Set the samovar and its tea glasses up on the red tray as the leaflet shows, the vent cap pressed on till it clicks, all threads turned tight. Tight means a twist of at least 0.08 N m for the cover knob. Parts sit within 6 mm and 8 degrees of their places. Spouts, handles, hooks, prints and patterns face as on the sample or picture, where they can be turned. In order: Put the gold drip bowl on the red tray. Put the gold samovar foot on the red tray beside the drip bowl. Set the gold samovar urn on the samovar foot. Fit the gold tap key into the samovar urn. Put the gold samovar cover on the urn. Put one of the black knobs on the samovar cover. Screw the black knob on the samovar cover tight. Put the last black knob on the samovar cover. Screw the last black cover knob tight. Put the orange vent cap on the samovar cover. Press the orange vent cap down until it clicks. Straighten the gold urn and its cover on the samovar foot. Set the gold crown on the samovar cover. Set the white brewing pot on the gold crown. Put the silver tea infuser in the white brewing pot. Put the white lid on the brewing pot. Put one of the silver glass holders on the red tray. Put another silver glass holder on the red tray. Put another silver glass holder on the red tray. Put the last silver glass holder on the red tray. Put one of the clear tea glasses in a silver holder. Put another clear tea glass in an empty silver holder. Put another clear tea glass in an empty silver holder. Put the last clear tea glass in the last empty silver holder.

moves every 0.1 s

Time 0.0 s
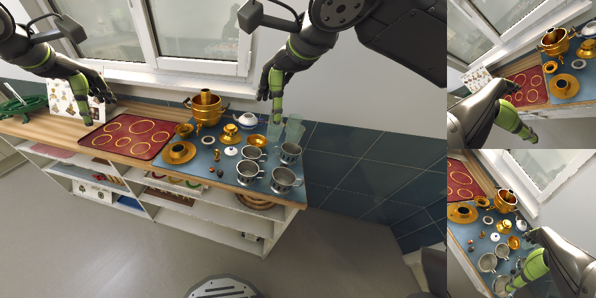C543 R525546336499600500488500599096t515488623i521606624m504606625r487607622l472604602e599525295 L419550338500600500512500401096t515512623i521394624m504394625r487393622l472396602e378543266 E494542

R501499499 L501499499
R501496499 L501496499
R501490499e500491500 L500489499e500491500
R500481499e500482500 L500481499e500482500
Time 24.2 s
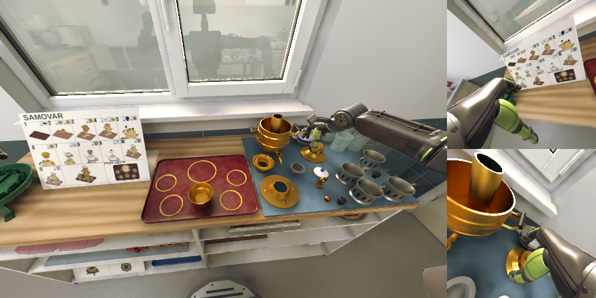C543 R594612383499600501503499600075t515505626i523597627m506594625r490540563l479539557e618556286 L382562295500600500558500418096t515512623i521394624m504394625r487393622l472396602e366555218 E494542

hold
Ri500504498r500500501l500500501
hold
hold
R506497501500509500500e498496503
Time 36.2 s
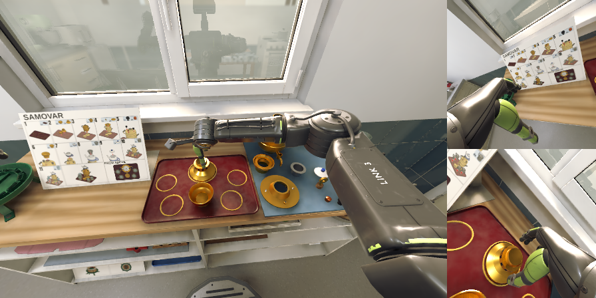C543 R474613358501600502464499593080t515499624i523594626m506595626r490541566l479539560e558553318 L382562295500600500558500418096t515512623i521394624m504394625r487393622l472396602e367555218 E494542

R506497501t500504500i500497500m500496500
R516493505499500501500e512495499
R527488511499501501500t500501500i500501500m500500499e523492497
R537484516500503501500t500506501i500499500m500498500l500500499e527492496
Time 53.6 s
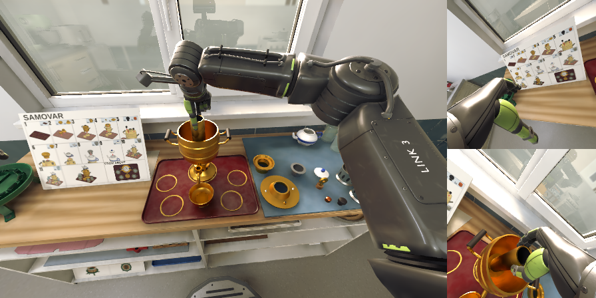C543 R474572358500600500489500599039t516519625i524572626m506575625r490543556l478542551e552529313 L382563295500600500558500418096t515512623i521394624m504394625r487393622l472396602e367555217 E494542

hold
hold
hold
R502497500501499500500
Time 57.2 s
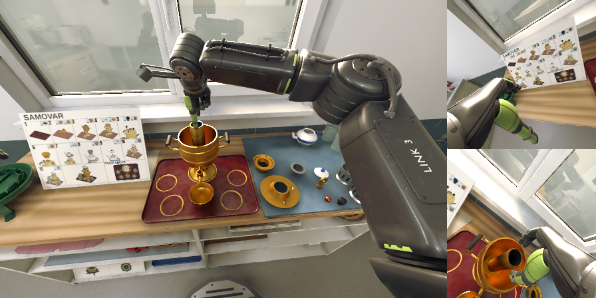C543 R474569359500600500486500599062t515508624i524586625m507586625r490540566l479539560e552528313 L382562295500600500558500418096t515512623i521394624m504394625r487393622l472396602e367555218 E494542

Rt500495501i498506501m499488496
Rt500488501i495513501m498467479
Rt500483499i494515499m499462461
Rt500486498i494512497m501475458
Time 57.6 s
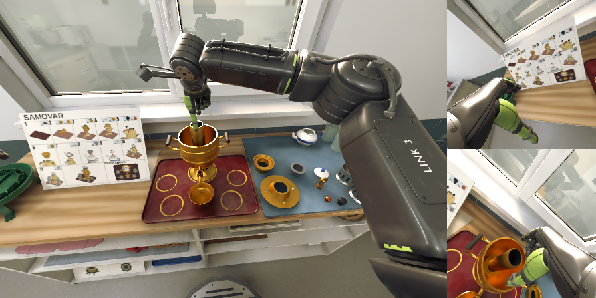C543 R474569359500600500486500599065t515494624i518601625m505547594r490540566l479539560e552528313 L382562295500600500558500418096t515512623i521394624m504394625r487393622l472396602e367555218 E494542

Rm501491473
Rt500496499i498503499m501499489
Rm500500496
Rm500500498
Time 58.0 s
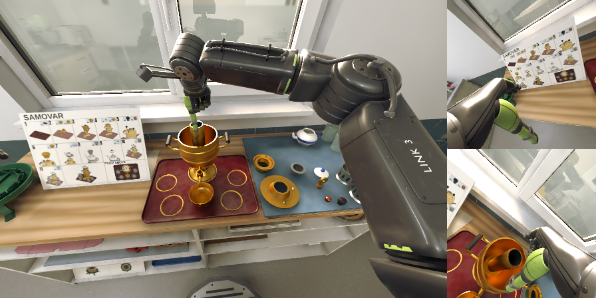C543 R474569359500600500486500599072t515488623i516606624m506544575r490540566l479539560e552528313 L382562295500600500558500418096t515512623i521394624m504394625r487393622l472396602e367555218 E494542

R508499498t500511502i499488502
R519501496500498500500
R534504494501494498500t500514501i500487501
R547506491501488496500t500510500i500489500
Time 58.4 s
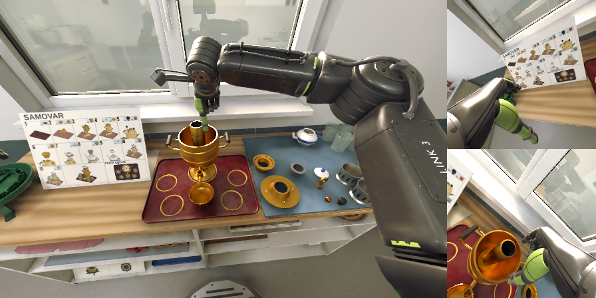C543 R485571358502600501480499598050t515502625i515591626m506544574r490540566l479539560e561529313 L382563295500600500558500418096t515512623i521394624m504394625r487393622l472396602e367555218 E494542

R555508489501483494500t500509499i500490499e557505491
R557509488502479493500t500509500i500491500e559507486
R558510488502477492500t500503500i500495500e560512481
R559512488503476492500t500503500e560517476
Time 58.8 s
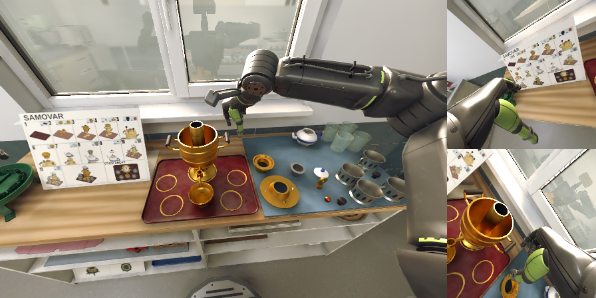C543 R509575354512599507450499587037t515510625i515581626m506544574r490540566l479539560e586533307 L382562295500600500558500418096t515512623i521394624m504394625r487393622l472396602e367555218 E494542

R557513488504477493500t500503500e556519472
R558514487504477493500e554520466
R559516487505476494500i500495500m500500499e551522460
R558517487505476494500t500499500i500499500m501500500
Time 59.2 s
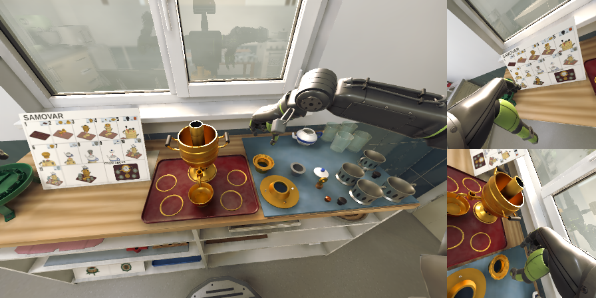C543 R534582350516597520423499564033t515513625i515578626m506544574r490540566l479539560e610541293 L382562295500600500558500418096t515512623i521394624m504394625r487393622l472396602e366555218 E494542

R557518488506476495500t500500499i500501500m501500500
R557520488507476495500m500500501
R557523488507476496500t500501500m499500500
R556525488507476496500
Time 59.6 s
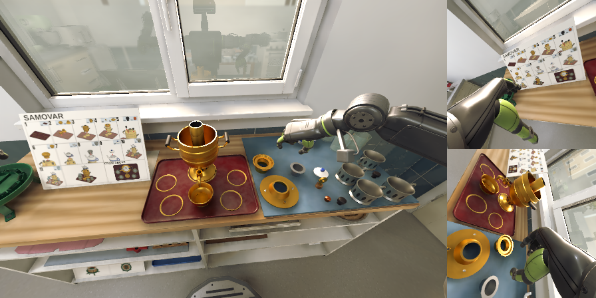C543 R558591346512593535406499534033t515513624i515580625m506544574r490540566l479539560e626552272 L382562295500600500558500418096t515512623i521394624m504394625r487393622l472396602e366555218 E494542

R556527489508476497500
R555529489508476498500
R554530490507477499500
R554530490507479499500
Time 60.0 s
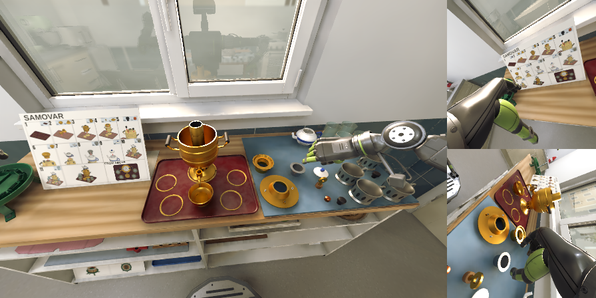C543 R581603343500588548400499502033t515513624i515580625m506544574r490540566l479539560e632557254 L382562295500600500558500418096t515512623i521394624m504394625r487393622l472396602e366555218 E494542

R547528491506484500500
R536526493503490500500
R521519497
R508509499
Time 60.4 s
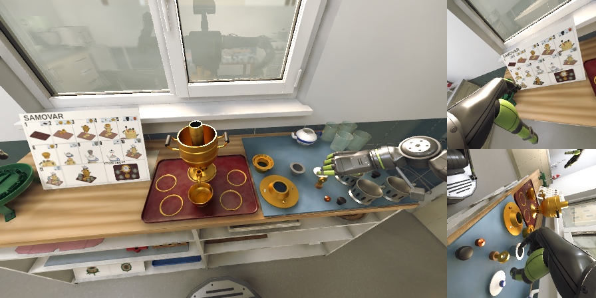C543 R594613341493585552401499489033t515513624i515580625m506544574r490540566l479539560e632558249 L382562295500600500558500418096t515512623i521394624m504394625r487393622l472396602e366555218 E494542

hold
R499499500
hold
hold
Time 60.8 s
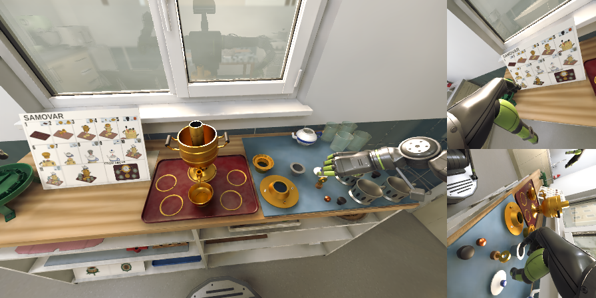C543 R594613341494586551401499489033t515513624i515580625m506544574r490540566l479539560e633558249 L382562295500600500558500418096t515512623i521394624m504394625r487393622l472396602e366555218 E494542

R500499500501500500500
R498500501
R498500502
hold
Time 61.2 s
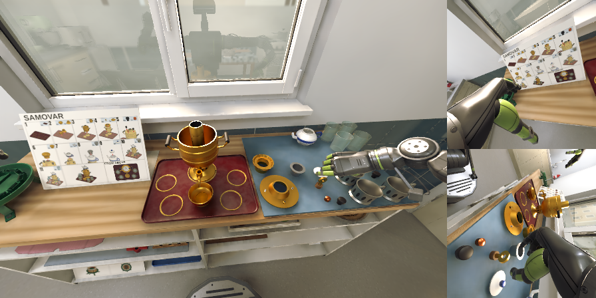C543 R594613341494585552401499489033t515513624i515580625m506544574r490540566l479539560e633558250 L382562295500600500558500418096t515512623i521394624m504394625r487393622l472396602e366555218 E494542

hold
R500500500
Rt500502500i500497500
R502505500t500505500i500495500
R504512500i500495500
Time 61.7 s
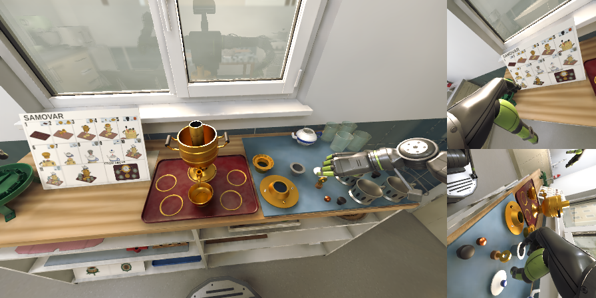C543 R594614341494585552401499490030t515515624i515577626m506544574r490540566l479539560e633558250 L382562295500600500558500418096t515512623i521394624m504394625r487393622l472396602e366555218 E494542

R504518500t500505500i500495500
R502520500t500504500i500494500
R500517500t500504500i500494500
R500513500t500504500i500494500
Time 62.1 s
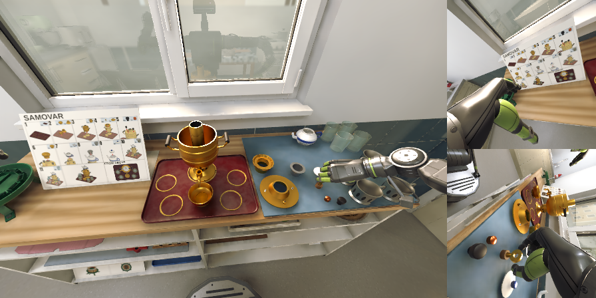C543 R595622341494585552401499489020t515521625i515570626m506543574r490540566l479539560e632559251 L382562295500600500558500418096t515512623i521394624m504394625r487393622l472396602e366555218 E494542

R500508500t500504500i500494500
Rt500505500i500494500
R500500500500500499500t500501500i500498500
Rt500506499i500493498m500500499l500500499
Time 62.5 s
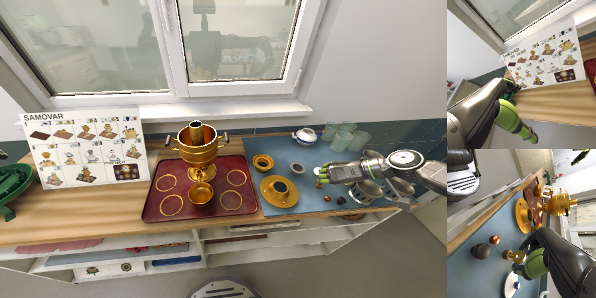C543 R595624341495585552401500490017t515523625i515567626m506543574r490540566l479539560e632559252 L382562295500600500558500418096t515512623i521394624m504394625r487393622l472396602e366555218 E494542

Rt501511497i502488496m500500497r500500497l501500497
Rt501515496i502485495
Ri502487496m500500497r500500497l501501497
Rt501516496i501486496m500500497r500500497l501501497
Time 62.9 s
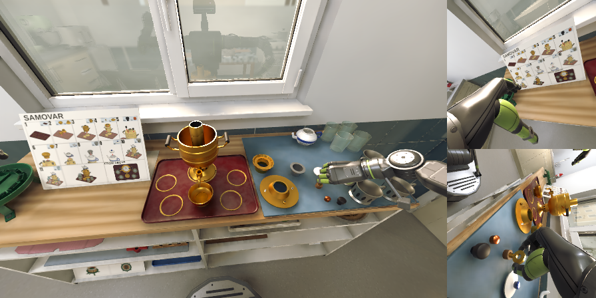C543 R595624341495585552401500490015t515524624i515565625m506544570r490540562l479539556e632559252 L382562295500600500558500418096t515512623i521394624m504394625r487393622l472396602e366555218 E494542

Rm500500497
Ri502486496m500500497r500500497l500500498
hold
R498491500m500500497r500501497l500500498
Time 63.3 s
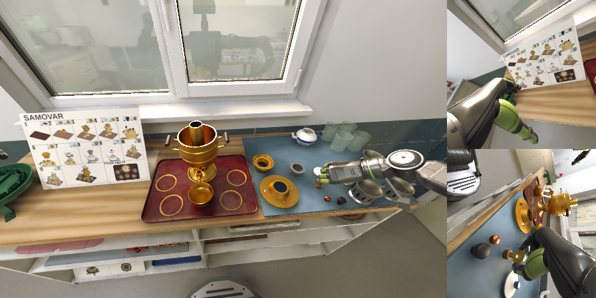C543 R595624341495585552401500490015t515524624i515566625m506544567r490540559l479540553e632559252 L382562295500600500558500418096t515512623i521394624m504394625r487393622l472396602e366555218 E494542

R495481500501501501500
R481477500m500500497l500501498
R462480499m500501498r499501498
R448482498
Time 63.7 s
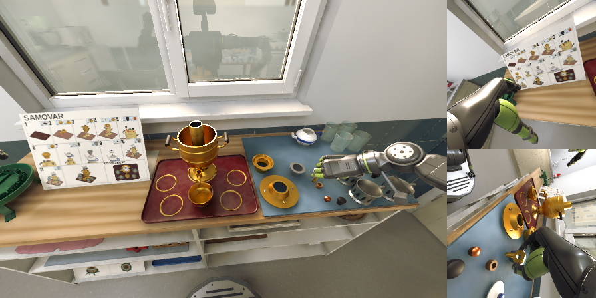C543 R584615341494585553400499490015t515524624i515566625m506544564r490542556l479541551e632558251 L382562295500600500558500418096t515512623i521394624m504394625r487393622l472396602e366555218 E494542

R442484498
R440485498
R440485498e495497526
R440484498t501515497m500501499r500501500l500501500e492494531 Le500500500
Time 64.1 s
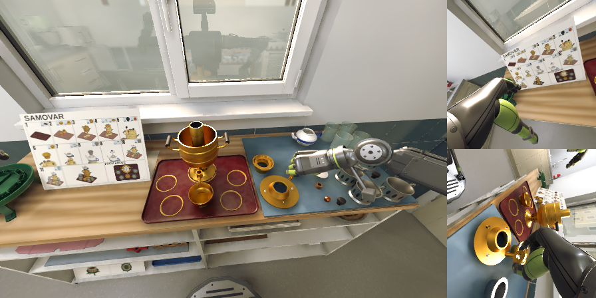C543 R559610339494585553400500490016t515524624i515566625m506545563r490542556l478541551e631559259 L382563295500600500558500418096t515512623i521394624m504394625r487393622l472396602e366555218 E494542

R440484498
R441485497500500500500
R441484497
R441484497e477488545
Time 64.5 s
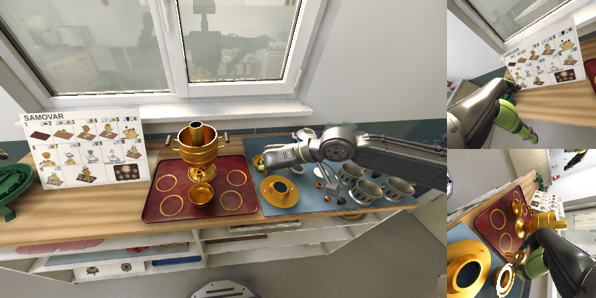C543 R533603337494585553401500490016t515524625i515565625m506546563r490543556l478542551e625555276 L382562295500600500558500418096t515512623i521394624m504394625r487393622l472396602e366555218 E494542

R441485497e470485547
R441485497
R440485497
R441484497
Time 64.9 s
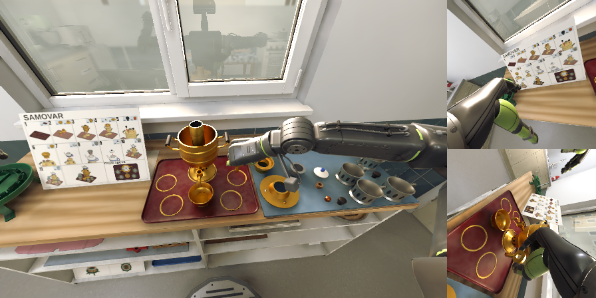C543 R507596335495585552401500489016t515524625i515565625m506546563r490543556l478542551e609549296 L382562295500600500558500418096t515512623i521394624m504394625r487393622l472396602e366555218 E494542

R442484497
R442484497e450485533
R444485497
R455492497
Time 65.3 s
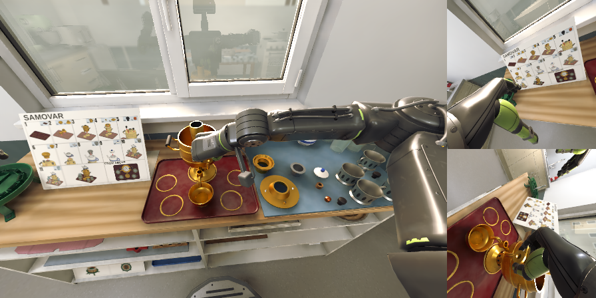C543 R482590334495585552401500490016t515524625i515566625m506546563r490543556l478542551e587543310 L382562295500600500558500418096t515512623i521394624m504394625r487393622l472396602e367555218 E494542

R470500497
R485504498
hold
hold
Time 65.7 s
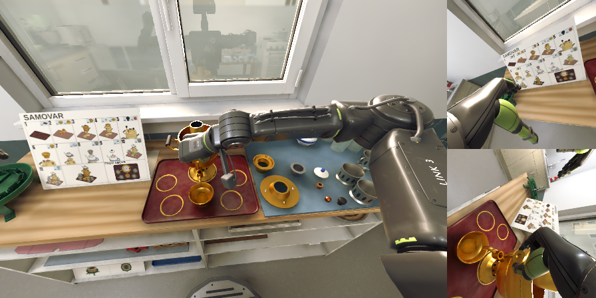C543 R476592333494585552401500490016t515524625i515565625m506546563r490543556l478542551e578544313 L382562295500600500558500418096t515512623i521394624m504394625r487393622l472396602e367555218 E494542

R501499499
hold
hold
hold
hold
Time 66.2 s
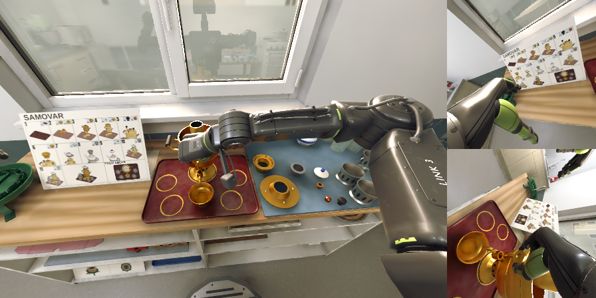C543 R476592333494585552401500490016t515524625i515565625m506546563r490543556l478542551e578544314 L382562295500600500558500418096t515512623i521394624m504394625r487393622l472396602e367555218 E494542

hold
hold
R503499499
hold
hold
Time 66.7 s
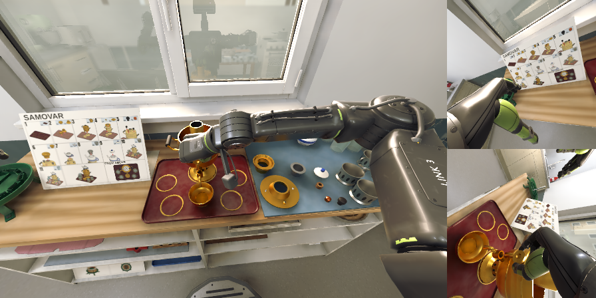C543 R477592333494585552401500490016t515524625i515565625m506546563r490543556l478542551e579544313 L382562295500600500558500418096t515512623i521394624m504394625r487393622l472396602e367555218 E494542

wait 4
R501500499500500498500
R501502498499500494500
R500503498499500492500
R500504499500500494500
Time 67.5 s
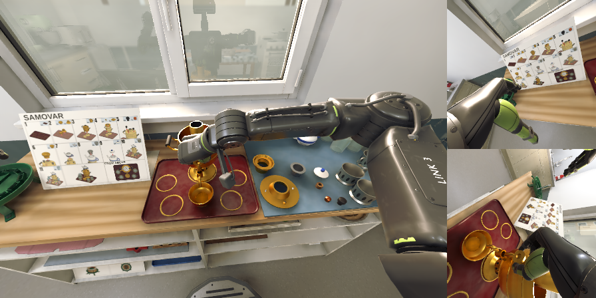C543 R477593333499586551401505490016t515524625i515565625m506546563r490543556l478542551e576542314 L382562295500600500558500418096t515512623i521394624m504394625r487393622l472396602e367555218 E494542

R500504500500500497500
R501505499
R502505499
R502505499
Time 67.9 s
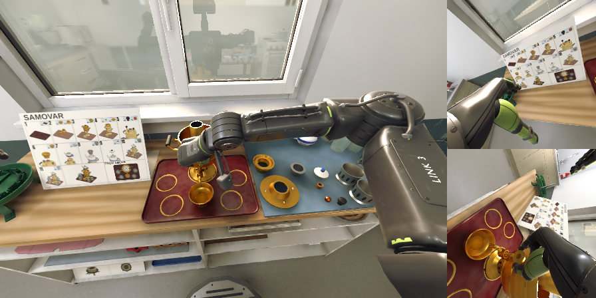C543 R477596333503586551401510490016t515524625i515565625m506546563r490543556l478542551e574543314 L382562295500600500558500418096t515512623i521394624m504394625r487393622l472396602e367555218 E494542

R501504499
R500505499
R501505499
R501505499
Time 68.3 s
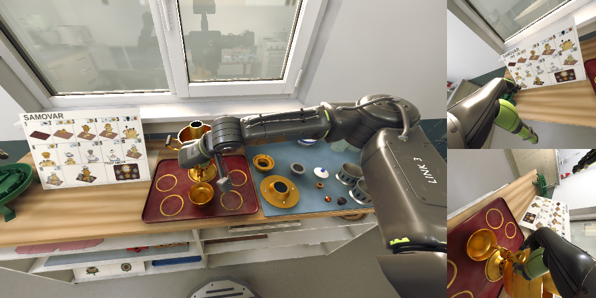C543 R477598333503586551401509489016t515524625i515565625m506546563r490543556l478542551e574544315 L382562295500600500558500418096t515512623i521394624m504394625r487393622l472396602e367555218 E494542

R501504499
R501504499
R501503499
hold
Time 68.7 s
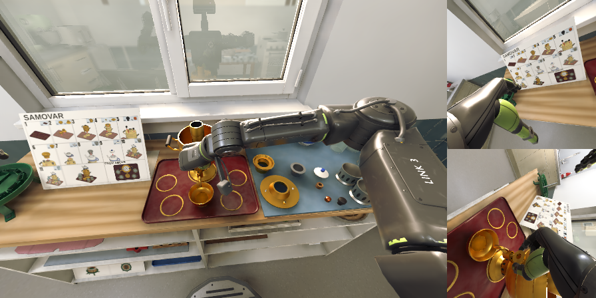C543 R477600333503586551401509490016t515524625i515565625m506546563r490543556l478542551e574546315 L382562295500600500558500418096t515512623i521394624m504394625r487393622l472396602e367555218 E494542

hold
R501499500
hold
Rt500508498i501493498
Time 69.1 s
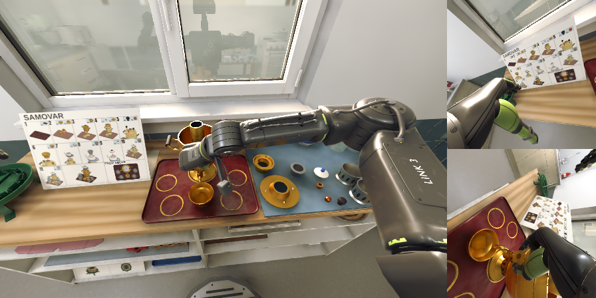C543 R477600333503586551401509490016t515524625i515565625m506546563r490543556l478542551e574546315 L382562295500600500558500418096t515512623i521394624m504394625r487393622l472396602e367555218 E494542

R501498499t499500500i500499500
Rt500498500i500502500e499496500
Rt500496500i500504500
Rt500491500i500510500m500500502r500499502l500499501
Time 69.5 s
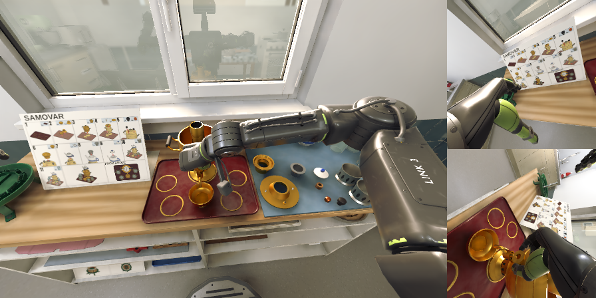C543 R477601333503586551401509490020t515522625i515568625m506546563r490543556l478542551e574545315 L382563295500600500558500418096t515512623i521394624m504394625r487393622l472396602e367555218 E494542

Rt500493500i500510500m500498507r500499504l500500503
Rt500497500i500506500m500498507l500499503
Rm500499507r500499506l501498505
Rm500500505r500499505l501498504 Li499500500m500513500r500505501
